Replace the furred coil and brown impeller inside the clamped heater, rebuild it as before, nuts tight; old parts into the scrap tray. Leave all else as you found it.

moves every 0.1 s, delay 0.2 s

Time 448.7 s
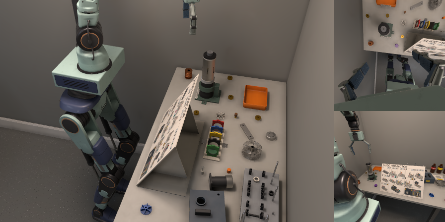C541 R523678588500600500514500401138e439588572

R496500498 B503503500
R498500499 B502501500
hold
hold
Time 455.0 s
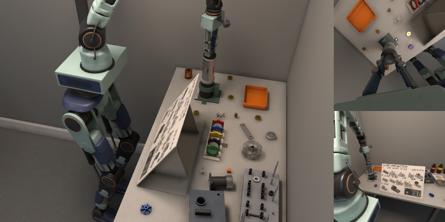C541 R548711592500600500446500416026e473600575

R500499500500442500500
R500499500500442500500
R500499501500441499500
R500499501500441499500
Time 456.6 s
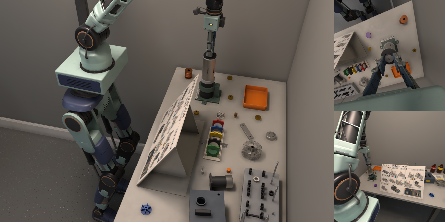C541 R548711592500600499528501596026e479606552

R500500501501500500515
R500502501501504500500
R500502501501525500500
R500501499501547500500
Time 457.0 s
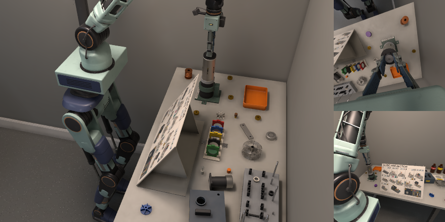C541 R548711592500600499528501596030e479607552

R500501499500557500500
R500501500500559500500
R500501500501560500500
R500501500501558501500
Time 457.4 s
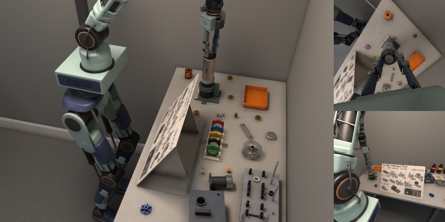C541 R548711592500600500583500555042e478604557

R500501500500559501500
R500501500500559500500
R500501500500558500500
R500501500500559500500
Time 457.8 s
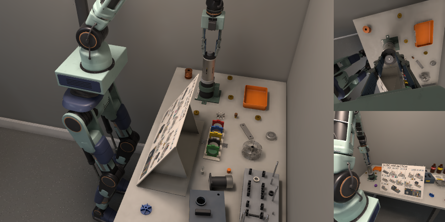C541 R548711592500600500592500460042e475602565

R501501500500559500500
R500500500500558500500
R499500500500559500500
R500500500500559500500
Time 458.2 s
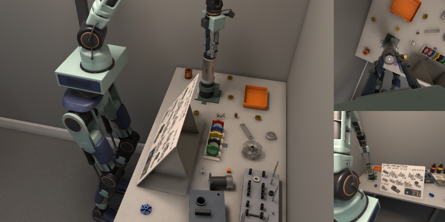C541 R548711592500600500537500407042e474601570

R500500500501558500500
R501500500501559500500
R500500499500560500500
R500500500500559500500
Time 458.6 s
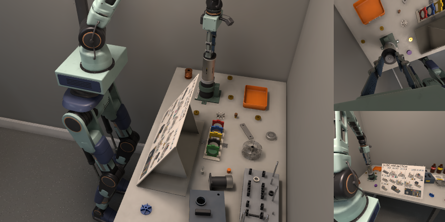C541 R548711592500600500451500413042e473600575

R500500500500558500500
R500500500500557500500
R500500500500559500500
R500500500500559500500
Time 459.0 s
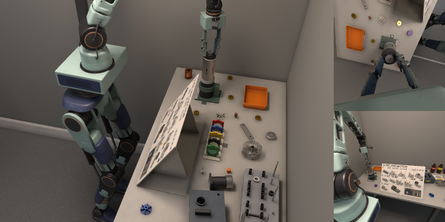C541 R548711592500600500401500484042e472600581

R500500500500558500500
R500500500500554500500
R500500500500535500500
R500500500500512500500
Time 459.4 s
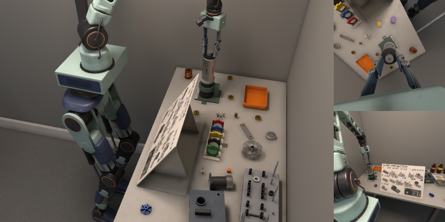C541 R548711592500600500425500566042e471601586

hold
hold
R500500500500499500460
hold
hold
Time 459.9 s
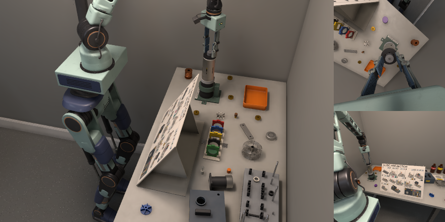C541 R548711592500600500440500580042e471601588

hold
hold
hold
R500500500500496500500
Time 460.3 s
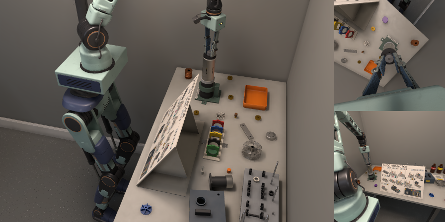C541 R548711592500600500440500580026e471601588

R500500500500476500500
R500500500500453500500
R500500500500443500500
R500500500500442500500
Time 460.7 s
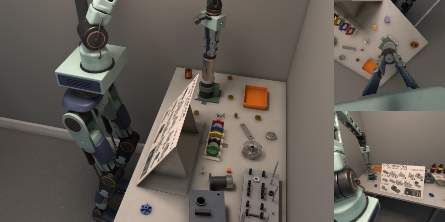C541 R548711592500600500428500569026e471601587

R500500500500441500500
R500500500500442499500
R500500500500442499500
R500500500500440500500
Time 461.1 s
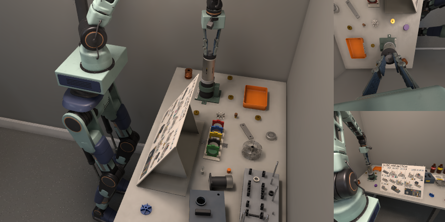C541 R548711592500600500402500479026e472600580

R500500500500441499500
R500500500500442499500
R500500500500441500500
R500500500500441500500
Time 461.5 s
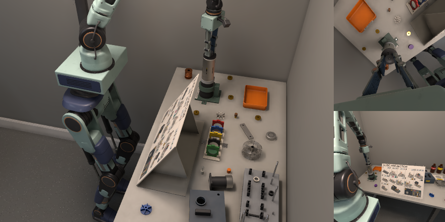C541 R548711592500600500456500410026e473600575

R500500500500442500500
R500500500500441500500
R500500500500441500500
R500500500500442499500
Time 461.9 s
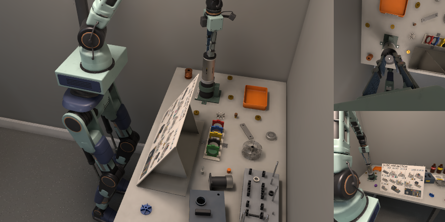C541 R548711592500600500543500410026e474601570

R500500500500440499500
R500500500500442499500
R500500501500441499500
R500500501499442499500
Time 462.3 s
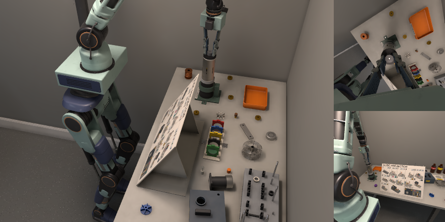C541 R548711592500600500594500465026e475602565

R500500501500441499500e504505483
R500500501500441499500
R500500500500442499500
R500500500501445499500
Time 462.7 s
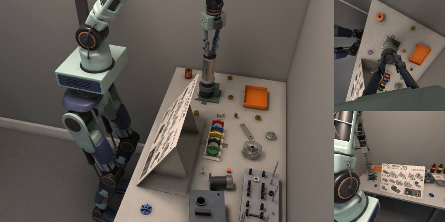C541 R548711592499600500580501561026e477604557

R500500500501466499500
hold
hold
R500500500501500500500
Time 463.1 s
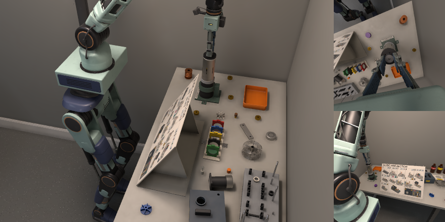C541 R548711592500600499529501596026e479606553

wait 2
R500501500501500500515
R500502500501504500500
R500502500501525500500
R500501500500547500500
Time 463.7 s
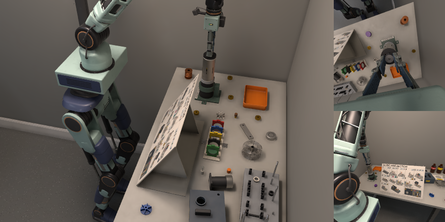C541 R548711592500600499527501596029e479606553

R499501501500557500500
R500501500501558500500
R500501500501559501500
R500501500500558501500
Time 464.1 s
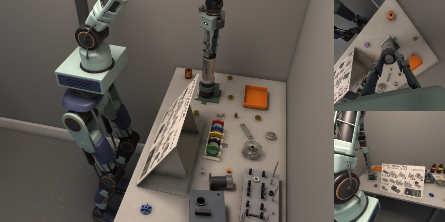C541 R548711592500600500576500564041e477604558

R500500500500558500500
R500500500500558500500
R500500500500559500500
R501500500500559500500
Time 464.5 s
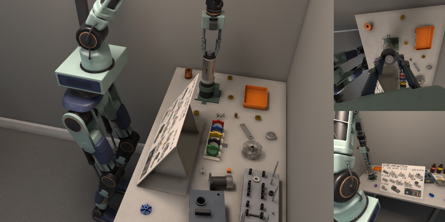C541 R548711592500600500598500481041e475602564

R500500500500558500500
R500500500501559500500
R500500500501558500500
R500500500500558500500
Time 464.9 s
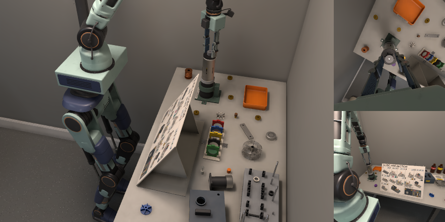C541 R548711592500600500546500411041e474601570

R500500500500559500500
R500499500500559500500
R500499500500559500500
R500500500500558500500
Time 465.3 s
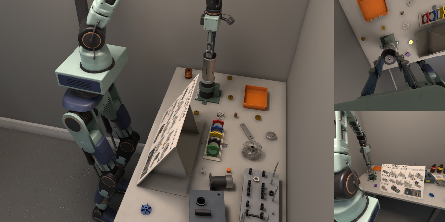C541 R548711592500600500461500408041e473600576

R500500500501558500500
R500500500501558500500
R500500500500559500500
R500500500500558500500
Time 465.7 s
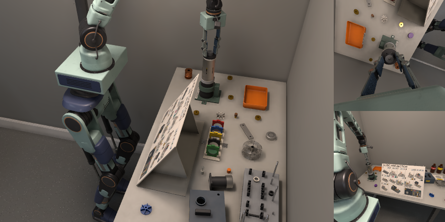C541 R548711592500600500404500473041e472600581

R500499500500559500500
R500500500500555500500
R500500500500533500500
R500500500500511500500
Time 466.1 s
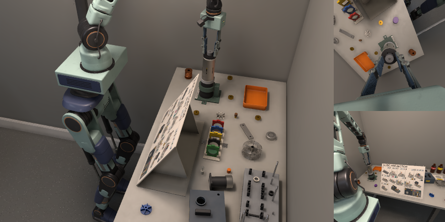C541 R548711592500600500419500559041e471601586

hold
R500500500500500500500
R500500500500500500460
hold
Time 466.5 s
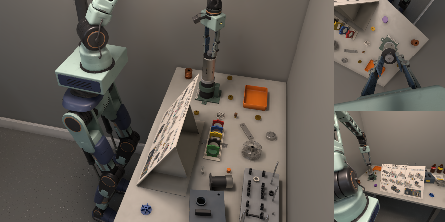C541 R548711592500600500440500580041e470601588

hold
hold
hold
hold
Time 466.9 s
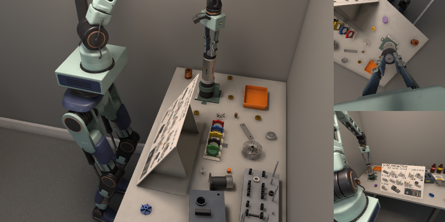C541 R548711592500600500440500580027e470601588

R500500500500496500500
R500500500500475500500
R500500500500453500500
R500500500499443500500
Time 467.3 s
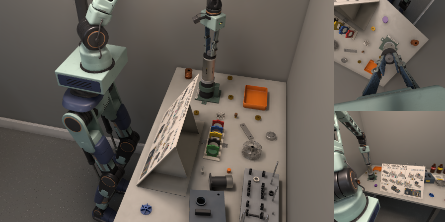C541 R548711592500600500438500579027e470601588

R500500500499441500500
R500500500500442500500
R500500500500442500500
R500500500500442500500
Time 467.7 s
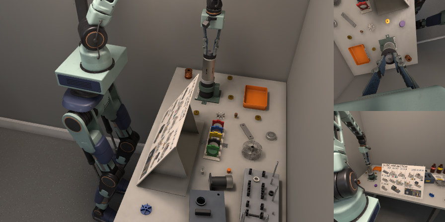C541 R548711592500600500401500511027e471601583

R500501500500441500500
R500501500500442500500
R500501500500440500500
R500501500500441500500
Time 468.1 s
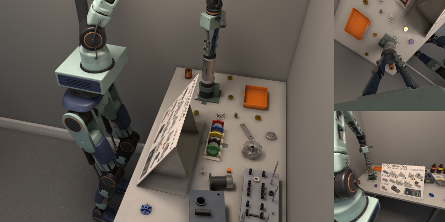C541 R548711592500600500428500430027e472600578

R500501500500442500500
R500501500500441500500
R500501500500442500500
R500501500500441500500
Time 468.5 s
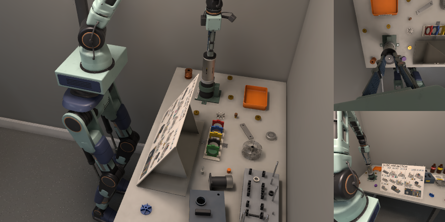C541 R548711592500600500510500401027e473600573

R500501500500441499500
R500501500500441499500e504503483
R500501500500441499500
R500501500500441499500
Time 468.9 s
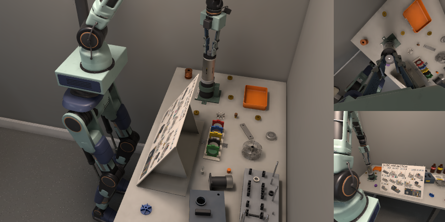C541 R548711592500600500584500445027e474601567

R500501500499442499500
R500500500499442499500
R500500500500442499500
R500500500500442499500
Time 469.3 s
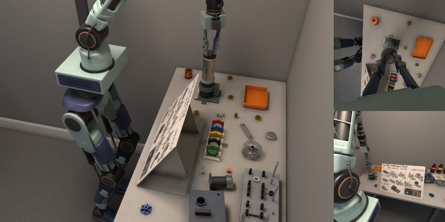C541 R548711592500600500595500532027e476603560

R500500500500446499500
R500500500501467500500
R500500500501489500500
hold
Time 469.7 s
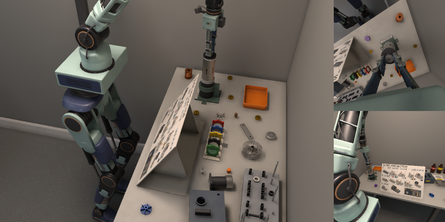C541 R548711592500600499532501595027e478606553

hold
R500501500500500500514
R500502500500504500500
R500501500501525500500
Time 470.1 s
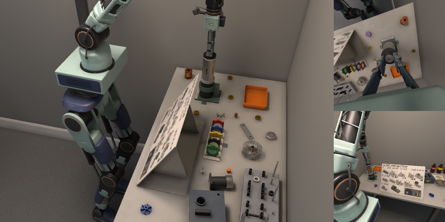C541 R548711592500600500528501596027e479606553

R500500500501547500500
R500500501500556500500
R500500501500558500500
R500499500500559500500
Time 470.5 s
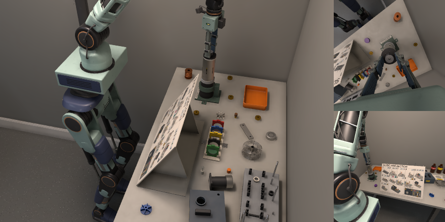C541 R548711592500600500569500573041e477604558

R500499499500558500500
R500500500500559500500
R500500500501558501500
R500500500501558501500
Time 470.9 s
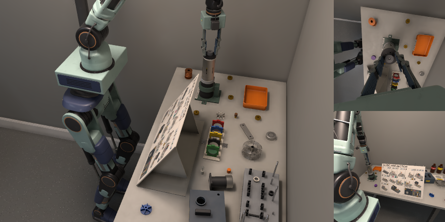C541 R548711592500600500600500502041e475602563

R500500500500558500500
R500500500499559500500
R500500500500558500500
R500500500501558500500
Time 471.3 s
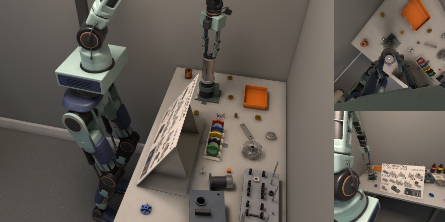C541 R548711592500600500565500424041e474601569

R500500500500559500500
R500499500500559500500
R500499500500559500500
R500500500500559500500
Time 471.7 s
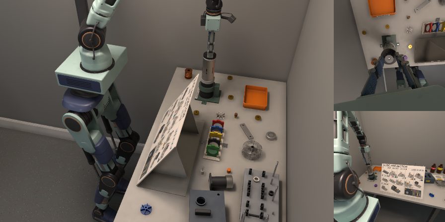C541 R548711592500600500482500402041e473600574

R500500500501558500500
R500500500501558500500
R500500500500558500500
R500500500500558500500
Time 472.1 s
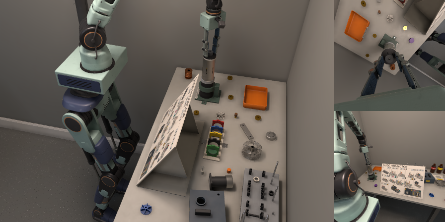C541 R548711592500600500407500464041e471600581

R500500500500558500500
R500500500500558500500
R500500500500554500500
R500500500500533500500
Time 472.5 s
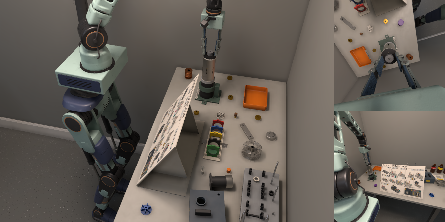C541 R548711592500600500408500539041e471600585

R500500500500512500500
hold
hold
R500500500500500500460
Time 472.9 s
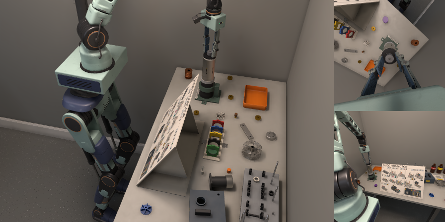C541 R548711592500600500440500580041e470601588

R500500500
hold
hold
hold
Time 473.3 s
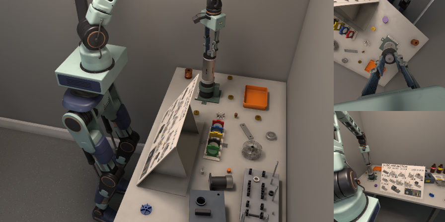C541 R548711592500600500440500580029e470601588

hold
R500500500500496500500
R500500500500475500500
R500500500500453500500
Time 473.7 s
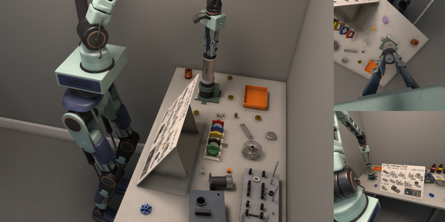C541 R548711592500600500440500580027e470601588

R500500500500443500500
R500500500499441500500
R500500500500441500500
R500500500500441500500
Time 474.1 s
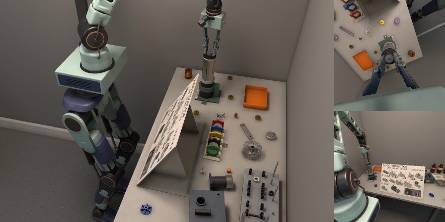C541 R548711592500600500406500534027e471600584

R500500500500440500500
R500500500500441500500
R500500500500442500500
R500500500500443500500
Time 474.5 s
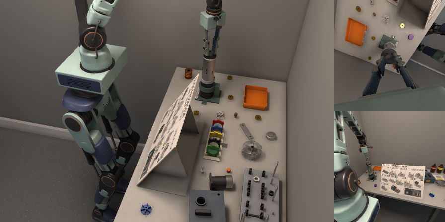C541 R548711592500600500415500447027e472600579

R500500500500442500500
R500500500500441500500
R500500500500441500500
R500500500500442499500
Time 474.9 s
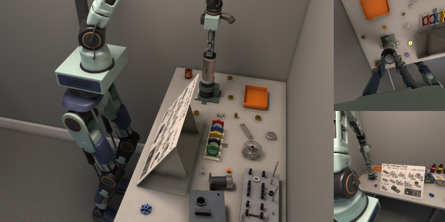C541 R548711592500600500499500400027e473600573

R500500500500441499500
R500500500500440500500
R500500500499440500500
R500500500500442499500
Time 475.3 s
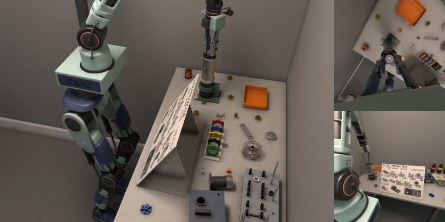C541 R548711592500600500569500428027e474601569

R500500500500441499500
R500500500500441499500
R500500500500442499500e504505482
R500500500500441499500
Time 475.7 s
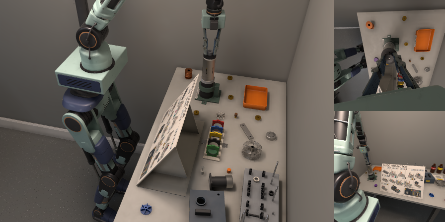C541 R548711592499600500600501510027e476602563

R500500500500442499500
R500500500500445499500
R500500500501466499500
R500500500501488499500
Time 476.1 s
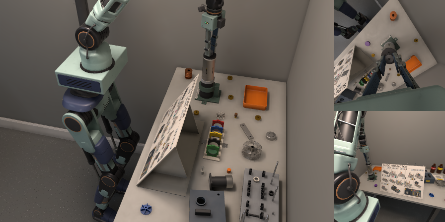C541 R548711592499600499555501583027e478605556

hold
hold
R500501500501500500514
R500502500501504500500
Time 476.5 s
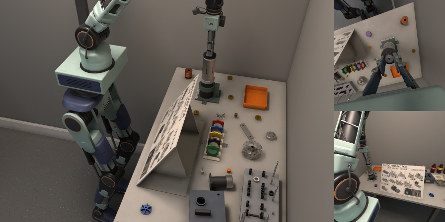C541 R548711592500600499527501596027e478606553

R500501500501525500500
R500500500500547500500
R500499501500556500500
R500500500500558500500
